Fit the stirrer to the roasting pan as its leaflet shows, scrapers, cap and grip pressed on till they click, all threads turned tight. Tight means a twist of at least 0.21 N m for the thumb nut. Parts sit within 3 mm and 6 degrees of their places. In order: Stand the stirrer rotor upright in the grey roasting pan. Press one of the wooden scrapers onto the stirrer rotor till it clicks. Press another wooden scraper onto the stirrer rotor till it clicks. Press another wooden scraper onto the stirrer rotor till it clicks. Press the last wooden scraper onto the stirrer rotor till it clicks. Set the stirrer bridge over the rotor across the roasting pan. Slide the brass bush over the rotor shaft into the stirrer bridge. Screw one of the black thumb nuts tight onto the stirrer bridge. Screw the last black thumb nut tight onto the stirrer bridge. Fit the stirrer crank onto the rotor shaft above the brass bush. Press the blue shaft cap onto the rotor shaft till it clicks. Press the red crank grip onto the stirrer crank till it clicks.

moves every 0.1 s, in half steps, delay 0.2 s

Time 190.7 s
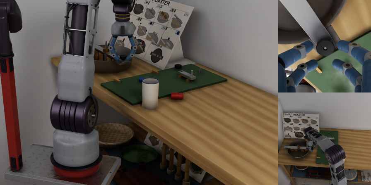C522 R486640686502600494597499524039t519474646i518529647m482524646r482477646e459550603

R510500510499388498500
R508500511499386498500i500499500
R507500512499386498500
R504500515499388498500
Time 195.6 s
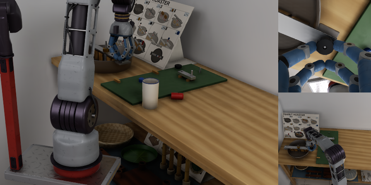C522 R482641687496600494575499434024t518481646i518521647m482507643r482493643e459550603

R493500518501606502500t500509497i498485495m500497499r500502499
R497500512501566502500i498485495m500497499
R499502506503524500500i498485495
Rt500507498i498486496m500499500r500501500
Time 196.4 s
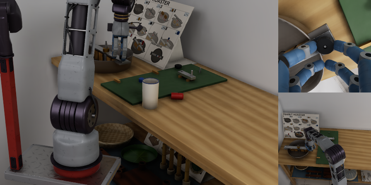C522 R481641690493600499512500401024t518481646i518521647m482507643r482492643e459550603

R502500493500442500500t500499500m500500499r500499500
R504500489500404500500t500499500m500501500r500499500
R509500488499388498500t500498500i500500499m500502500r500498500
R512500489499388498500t500497500i500502499m500504500r500496500
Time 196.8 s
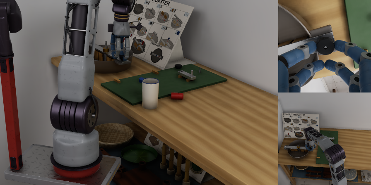C522 R481641689494600497542500409028t518480646i518524647m482507643r482492643e459550603

R511500492499388498500t500493500i500506500m500511502r500489502
R514500495499386498500t500495501i500506500m500515503r500486503
R516500498499386498500i500502500m500513503r500488503
R516500501499388498500i500499500m500509502r500492502
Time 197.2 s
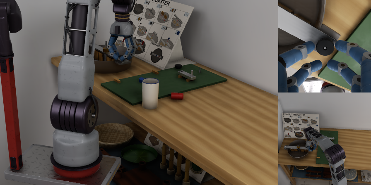C522 R484641686499600493598500482038t518474646i518528647m482517644r482483644e459550603

R514500505497388500500m500505501r500495501
R513500508497388500500i500498500
R512500509500388500500
R508500511500388500500
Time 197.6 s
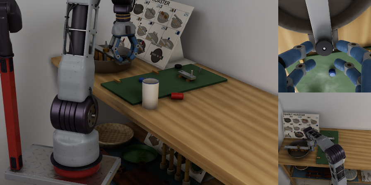C522 R488641687504600494578500562038t518473647i518527647m482525646r482474646e459551604

R506500515499386498500m500501500
R505500516499386498500
R501500514499388498500
R498500514499388498500
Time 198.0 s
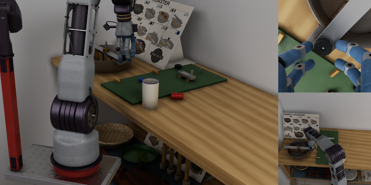C522 R489641690507600499514500599037t518473647i518527647m482526646r482474646e459550604

R492500513500388500500
R490500513500388500500
R488500511499386498500
R488500507499386498500
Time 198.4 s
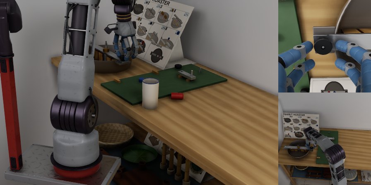C522 R488641693505600504435500576037t518473647i518527647m482527646r482474646e459550603

R485500504500388500500
R486500501499388498500
R486500498499388498500
R484500495499388498500
